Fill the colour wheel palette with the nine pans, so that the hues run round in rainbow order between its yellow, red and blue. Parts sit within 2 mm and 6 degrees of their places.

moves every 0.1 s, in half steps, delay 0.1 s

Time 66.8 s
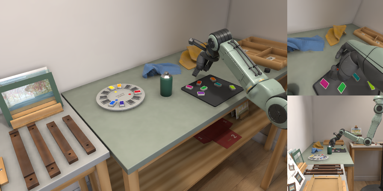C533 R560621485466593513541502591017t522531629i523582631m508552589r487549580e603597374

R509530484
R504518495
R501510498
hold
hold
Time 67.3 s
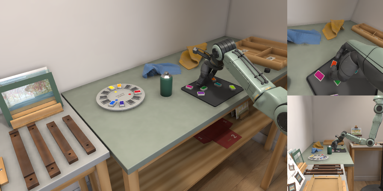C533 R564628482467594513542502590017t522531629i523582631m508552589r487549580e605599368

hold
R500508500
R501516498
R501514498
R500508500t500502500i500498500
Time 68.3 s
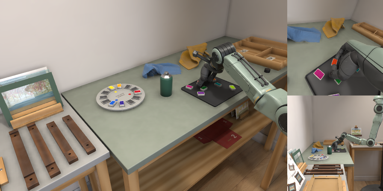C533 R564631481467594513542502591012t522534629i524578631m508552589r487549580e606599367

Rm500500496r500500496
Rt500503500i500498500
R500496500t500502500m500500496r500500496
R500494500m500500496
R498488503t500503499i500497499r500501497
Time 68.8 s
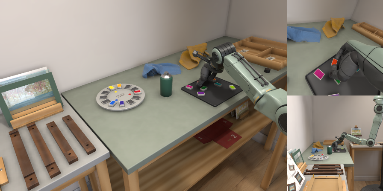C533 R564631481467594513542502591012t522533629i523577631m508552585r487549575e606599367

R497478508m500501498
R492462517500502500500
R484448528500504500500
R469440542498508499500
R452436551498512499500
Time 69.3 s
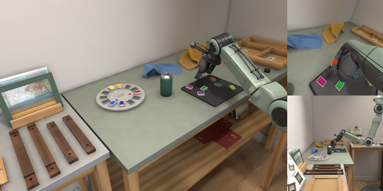C533 R561622486467594514545502589012t522534629i523577631m508553582r487550573e603598373

R433440550500512500500
R423448543502514501500
R415456534502514501500
R408464524500514500500
R402474514500514500500
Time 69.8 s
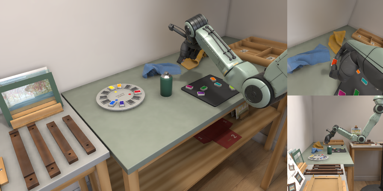C533 R541607498469593518556503583012t522534629i523577631m508553582r487550573e589589391

R401482506502512501500
R399488495502512501500
R399496485500514500500
R399504475500514500500
R402510467502512501500
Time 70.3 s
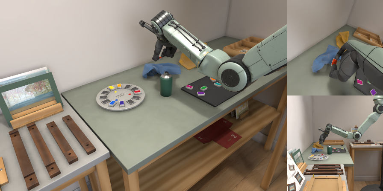C533 R511604497472593522567502574012t522534629i523577631m508553582r487550572e566575398

R409520458502512501500
R417528448500514500500
R427536441500514500500
R436542435502512501500
R453552433500512503500
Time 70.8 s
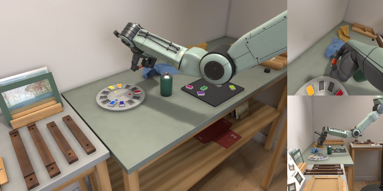C533 R491612484475593526575502566012t522534629i523577631m508553582r487550572e554568395

R467556438499510502500
R483554452
R494544468500502500500
R500530483
R499518494
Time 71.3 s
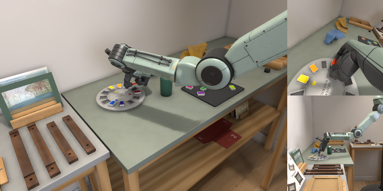C533 R484625471476593528579502561012t522534629i523577631m508553582r487550572e549568388

R500508500
R500504500
hold
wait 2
R502502501
R502506501
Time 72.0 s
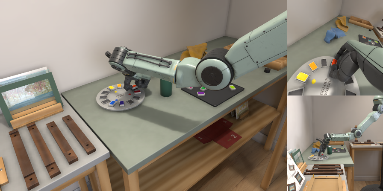C533 R484627471476593528579502561012t522534629i523577631m508553582r487550572e549568388

R502510501500502500500
R500508500
R500506500
Rt500502499
Rt500501500i500499500
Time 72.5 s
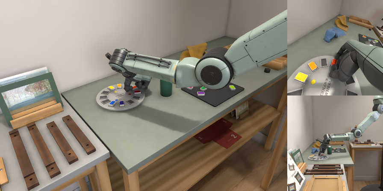C533 R484629471476593528580502560012t522534629i523577631m508553582r487550572e549568388

R500498500t500499500i500501500
hold
Rt500498500i500502500
Rt500497500i499504500m500500503r500499503
Rt500498500m500499505r500499505
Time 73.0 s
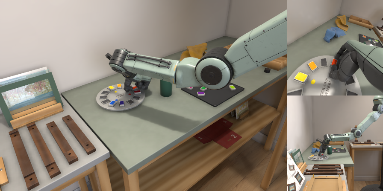C533 R484629471476593528580502560015t522532629i523579631m508553582r487550573e549568388

Rm500499506r500499505
R500496500r500500504
R500494500m500500503
R500488500
R499476504r500500501
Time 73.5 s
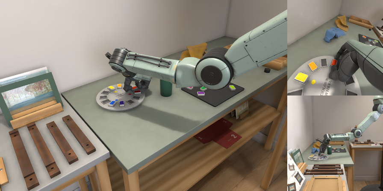C533 R484628471476593528580502560017t522531629i523582631m508552589r487549579e549568388

R500458513500498500500
R503442522500494500500
R511428536500488500500
R521420548500480500500
R535422556498478499500
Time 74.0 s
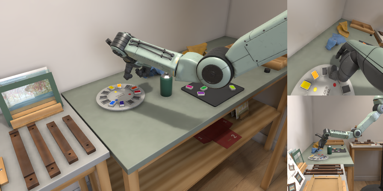C533 R486613477474593527575502566017t522531629i523582631m508552589r487549580e551568390

R547430557498476499500
R557438557500476500500
R567446555502476501500
R576454552500476500500
R584462548500476500500
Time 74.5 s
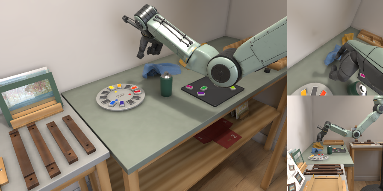C533 R501595492469593519558503581017t522531629i523582631m508552589r487549580e561572397

R589470544500476500500
R594478538500476500500
R596486532500476500500
R598494526500476500500
R602502521500476500500
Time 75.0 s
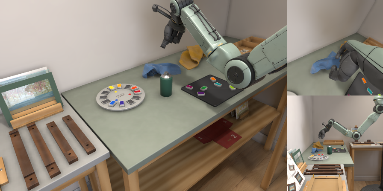C533 R526589502466593511538503592017t522531629i523582631m508552589r487549580e577578403

R602508514500478500500
R602516506500478500500
R599524501500476500500
R596534494500476500500
R592540486500476500500
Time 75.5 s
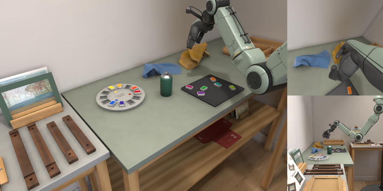C533 R554593504464593503516503599017t522531629i523582631m508552589r487549580e595584402

R587548480500476500500
R579556474500476500500
R570566470500476500500
R561572465500478500500
R546578462498482499500
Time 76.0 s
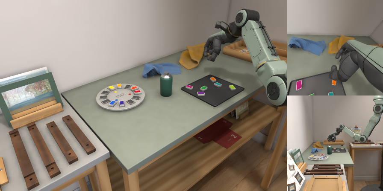C533 R576609497464593495493502600017t522531629i523582631m508552589r487549580e609591393

R533578465500484497500
R520568473
R509554482500498500500
R503534492
R502520497
